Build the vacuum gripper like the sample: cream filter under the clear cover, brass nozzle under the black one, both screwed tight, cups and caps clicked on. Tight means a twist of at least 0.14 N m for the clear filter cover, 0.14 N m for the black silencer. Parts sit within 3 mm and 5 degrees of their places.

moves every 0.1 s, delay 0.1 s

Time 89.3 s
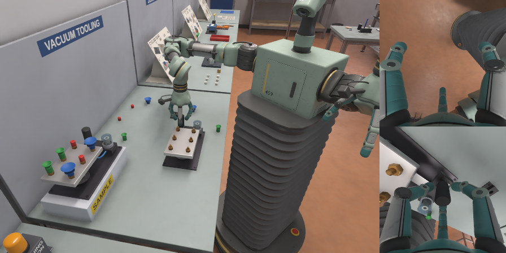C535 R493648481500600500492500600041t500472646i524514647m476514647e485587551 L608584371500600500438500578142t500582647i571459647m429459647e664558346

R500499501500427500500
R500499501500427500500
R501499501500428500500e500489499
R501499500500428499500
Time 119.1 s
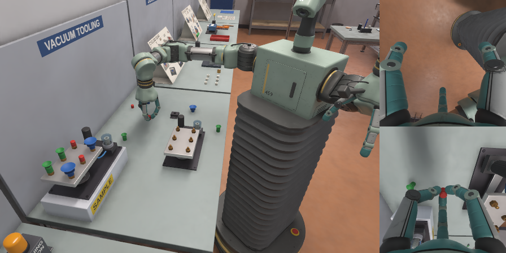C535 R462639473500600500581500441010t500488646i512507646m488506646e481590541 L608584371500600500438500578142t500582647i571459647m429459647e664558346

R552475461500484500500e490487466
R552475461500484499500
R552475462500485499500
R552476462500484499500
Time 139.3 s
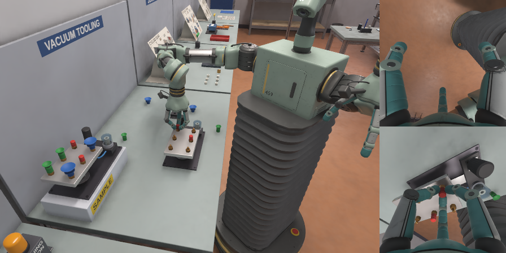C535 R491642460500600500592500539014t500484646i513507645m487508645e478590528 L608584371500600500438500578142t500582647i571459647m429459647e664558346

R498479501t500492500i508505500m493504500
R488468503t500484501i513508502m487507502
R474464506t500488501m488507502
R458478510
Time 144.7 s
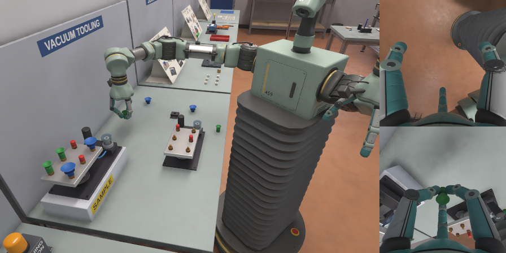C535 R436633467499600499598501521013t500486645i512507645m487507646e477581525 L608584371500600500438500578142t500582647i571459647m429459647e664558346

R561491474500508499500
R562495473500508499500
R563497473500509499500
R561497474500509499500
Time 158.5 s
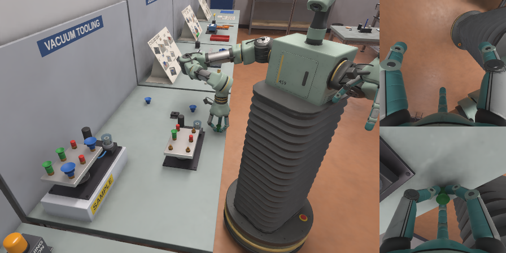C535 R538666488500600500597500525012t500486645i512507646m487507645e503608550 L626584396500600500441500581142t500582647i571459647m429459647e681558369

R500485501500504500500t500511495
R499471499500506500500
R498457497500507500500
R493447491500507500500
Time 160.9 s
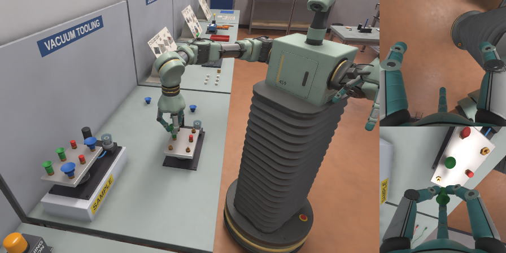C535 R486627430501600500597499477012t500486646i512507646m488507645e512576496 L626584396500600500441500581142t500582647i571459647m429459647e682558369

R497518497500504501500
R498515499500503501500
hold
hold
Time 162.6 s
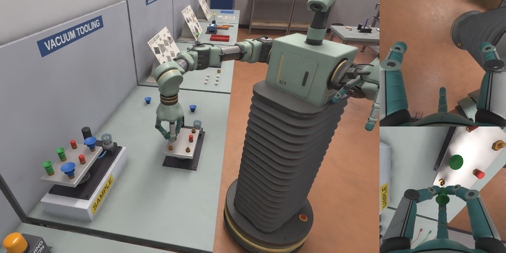C535 R485633429500600500596500474012t500486646i512507645m487507645e512580495 L626584396500600500441500581142t500582647i571459647m429459647e682558369

R498513503500505499500
R500515502500509500500
R501512502499513500500t500512494i486492492m515493492
R501508502499515500500
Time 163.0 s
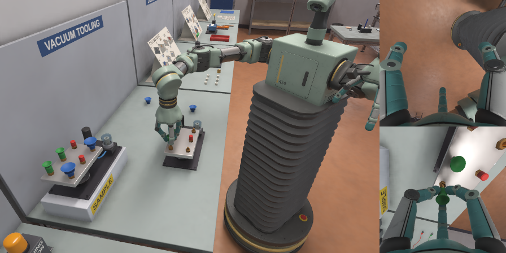C535 R484637429500600500595500468012t500486646i512507645m487507645e512583494 L626584396500600500441500581142t500582647i571459647m429459647e682558369

R501505502499515500500
R501504502500515500500
R501504502500515500500
R501504502500514500500
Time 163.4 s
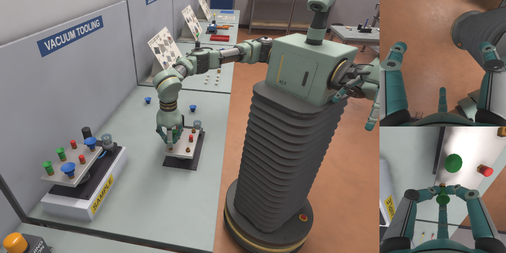C535 R484640429500600500589500454012t500487645i512507645m488508645e511585495 L626584396500600500441500581142t500582647i571459647m429459647e682558369

R501502502500510500500
hold
hold
R501499502
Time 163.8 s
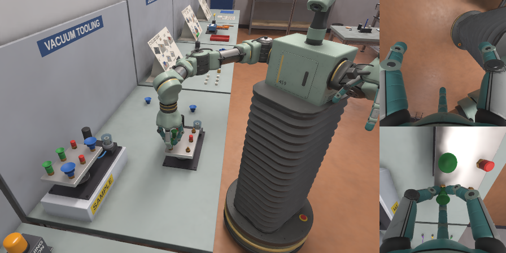C535 R484641429500600500582500442012t500487645i512507645m488508645e511586495 L626584396500600500441500581142t500582647i571459647m429459647e682558369

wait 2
R501501502t500518490i478488485m521487486
R501503502t500522486i472485479m527484480
R501505502t500523486m527483479
R501506502t500522486
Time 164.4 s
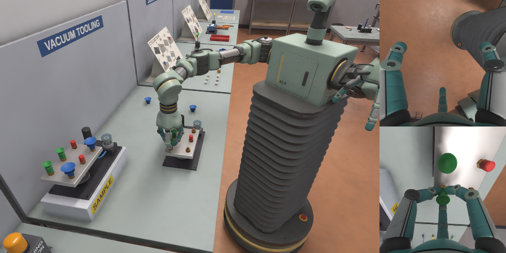C535 R484642429500600500582500442011t500487645i511507645m488507645e511586495 L626584396500600500441500581142t500582647i571459647m429459647e682558369

R501507502i473484479m528484479
R501508502
R501508502
hold
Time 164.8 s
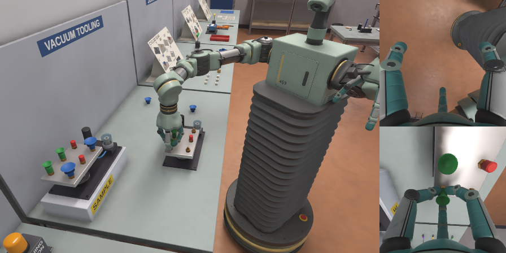C535 R484642429500600499582500442011t500487645i511507645m488507645e511587495 L626584396500600500441500581142t500582647i571459647m429459647e681558369

hold
R501503502
R501499502
R501497502
R501496502
hold
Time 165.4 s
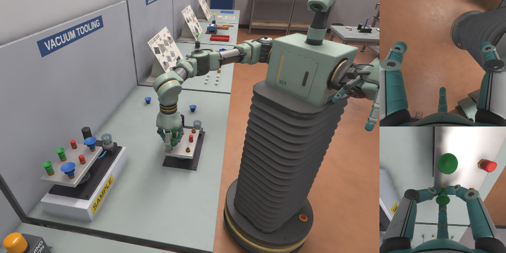C535 R484642429500600500582500442011t500487645i511507645m488507645e511587495 L626584396500600500441500581142t500582647i571459647m429459647e681558369

hold
R502497502t500517491i479488486m522488486
R502499502t500506497i492495496m508496496
Rt500499500i501500500m499500500
Rt500498500i502501500m499501500
Rt500498500i502502500m498501500
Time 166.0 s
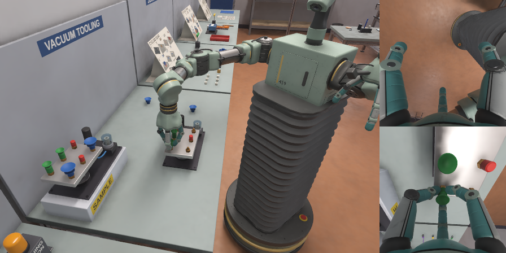C535 R485642429500600500582500442015t500485646i512508646m486508646e511586495 L626584396500600500441500581142t500582647i571459647m429459647e682558369

Rt500497499i503502499m497502499
Rt500486500i511506501m489507500
R500497502t500478501i518510501m482511501
R500488502t500482501i516509501m485509501
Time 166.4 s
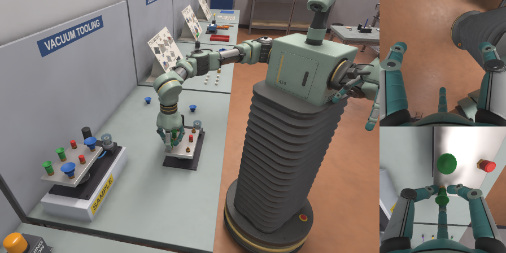C535 R485642429500600500582500442025t500479645i516510645m482510645e511587495 L626584396500600500441500581142t500582647i571459647m429459647e682558369

R501477503500499500500e503490498
R503464512500498500500i505502500e497483509
R506458524
R509465542500498500500
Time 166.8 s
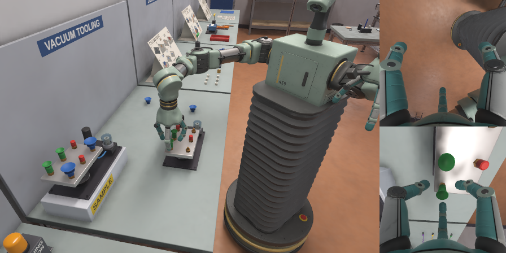C535 R485637430500600500582500443060t500462646i532519646m467519646e511584496 L626584396500600500441500581142t500582647i571459647m429459647e681558369

R512480558500498500500
R514496569500497500500
R515504572
R516508572500497499500
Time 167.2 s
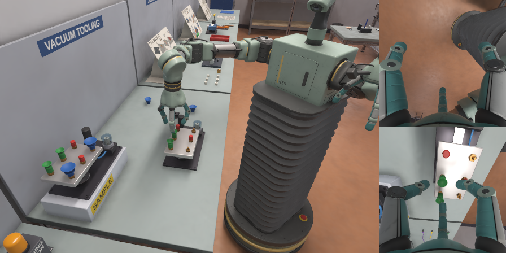C535 R488628446499600500584500445061t500462646i533519646m467519646e504580514 L626584396500600500441500581142t500582647i571459647m429459647e681558369

R516509572
R516510572501498499500
R516510572501498499500
R516510572501497499500
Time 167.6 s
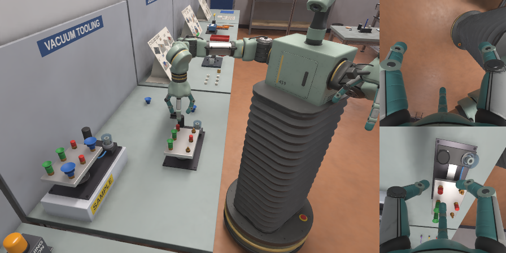C535 R493631469499600499585500447061t500462646i533519646m467519646e500584539 L626584396500600500441500581142t500582647i571459647m429459647e682558369

R516509572
R516509571500498499500
R516509571500498500500
R516509570500497500500
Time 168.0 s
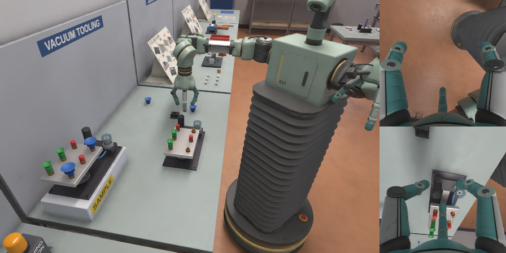C535 R498634493500600500586500450061t500462646i533519646m467519646e503587562 L626584396500600500441500581142t500582647i571459647m429459647e682558369

R516509568
R514509562501497499500
R513510556
R511513547501498499500
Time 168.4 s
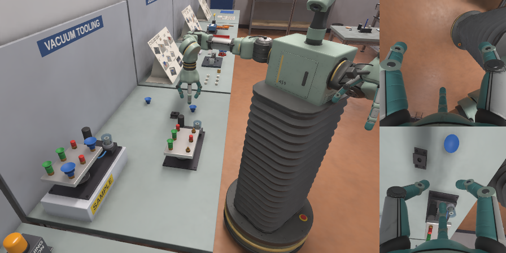C535 R503638515500600499588500452061t500462646i533519646m467519646e512588585 L626584397500600500441500581142t500582647i571459647m429459647e681558369

R509516539500498500500
R508520531500497500500
R506524525
R505527519500498500500
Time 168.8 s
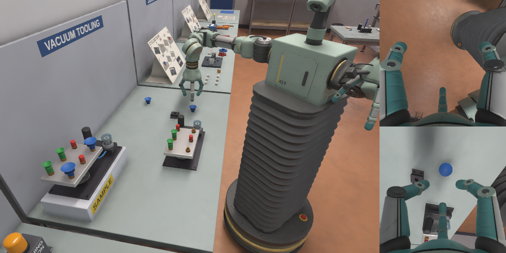C535 R506643529500600499589500455061t500462646i533519646m467519646e521588598 L626584397500600500441500581142t500582647i571459647m429459647e681558369

R504529513
R503527508500498500500
R502523505
R501514502
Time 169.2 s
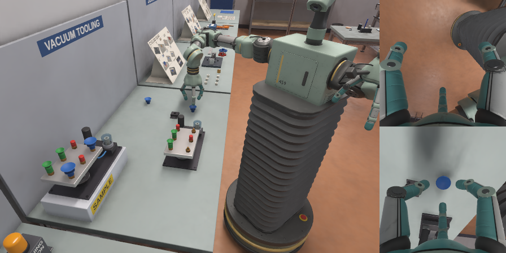C535 R507653534500600500590499457061t500462646i533519646m467519646e525590602 L626584397500600500441500581142t500582647i571459647m429459647e681558369

hold
hold
hold
hold
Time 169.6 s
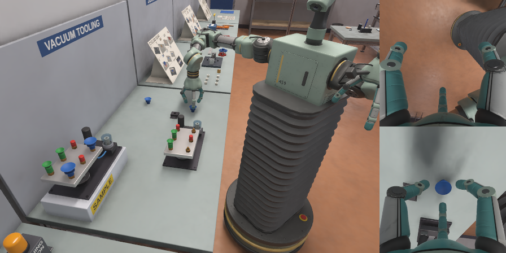C535 R507656535500600500590500457061t500462646i533519646m467519646e525590603 L626584397500600500441500581142t500582647i571459647m429459647e681558369

hold
hold
R501499499
hold
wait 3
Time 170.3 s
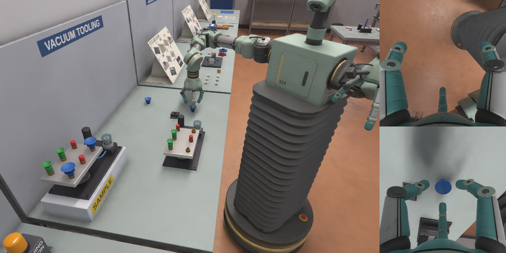C535 R507657534500600500590500457061t500462646i533519646m467519646e525590602 L626584397500600500441500581142t500582647i571459647m429459647e681558369

R502508500i499500500m501499500
R502517499t500507499i491495498m509495498
R502522499t500503500i497499500m503499500
R501521500t500506499i492496498m508496498
R501513501500500501500t500515496i482490494m518490494
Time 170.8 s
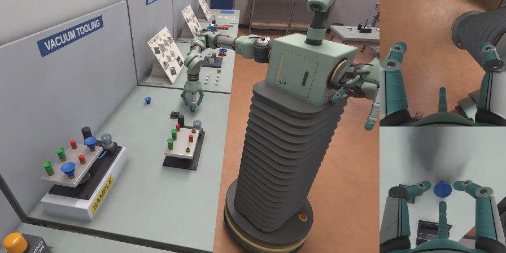C535 R508662534501600500591499457051t500466646i528516646m472517646e524592602 L626584397500600500441500581142t500582647i571459647m429459647e681558369

Rt500502500i497498500m503498500
R502501500t500495502i507504503m493504503
hold
R501499500
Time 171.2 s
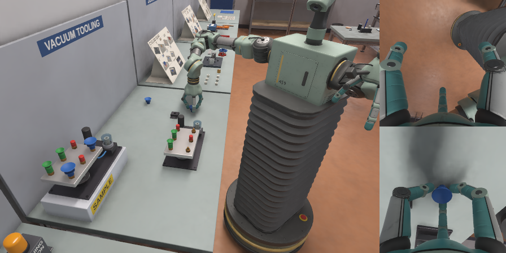C535 R508665534500600500591500457039t500470646i522513645m477513645e524592601 L626584397500600500441500581142t500582647i571459647m429459647e681558369

hold
Rt500509500i492495500m508495500
Rt500512500i489494500m511493500
Rt500512500i489493500m511493500
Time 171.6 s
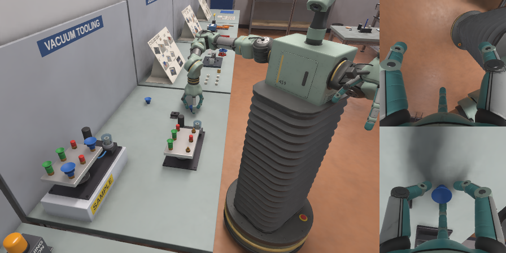C535 R508665534500600500591500457048t500468647i527516647m473516647e524593601 L626584397500600500441500581142t500582647i571459647m429459647e681558369

Rt500502499i497498499m503498499
Rt500507497i492495496m508495496
Rt500511495i486492493m514492493
Rt500514495i483490492m517491492
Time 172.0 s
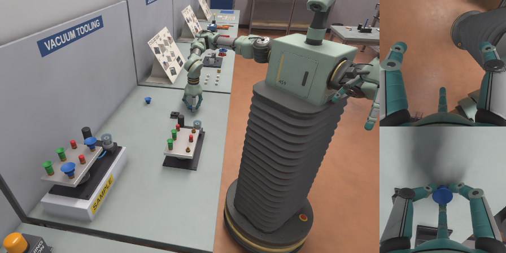C535 R508665534500600500591500457026t500478646i518510646m482510646e524593601 L626584397500600500441500581142t500582647i571459647m429459647e681558369

hold
R501493500500501500500m515492492
R501483500500503500500
R501468498500504500500
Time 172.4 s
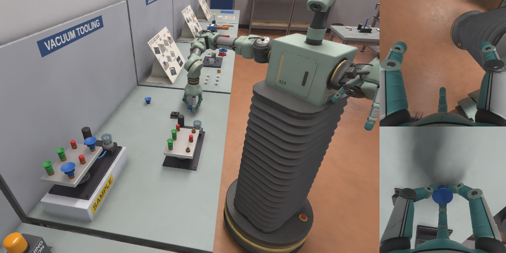C535 R508664534500600500590500457023t500480646i517510646m484510646e524592601 L626584397500600500441500581142t500582647i571459647m429459647e681558369

R500452493500504500500
R500444482500504500500
R499444467500504500500
R499454451500505500500
